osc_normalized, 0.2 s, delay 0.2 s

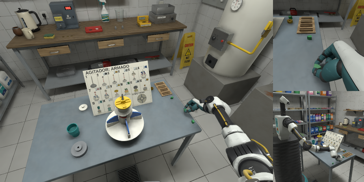R 501 -519 34, 21 50 -84, 92 -39 0, 0, tips 15 35 124, 17 57 126, 6 44 65, -10 41 57, -21 40 52. Base. Head -18 42. Camera 89 -32 733, 68 -23 -70, -31 -95 1

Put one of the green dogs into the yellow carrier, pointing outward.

[0.016, 0.232, 0.192, 0.017, -0.008, 0.117, 0.99, 0.000, 0.000, 0.000, 0.000, 0.000, 0.000, 0.000, 0.007, -0.004, -0.006, 0.005, -0.004, 0.000, 0.000, 0.000, 0.000, 0.000, 0.000, 0.000, 0.000]
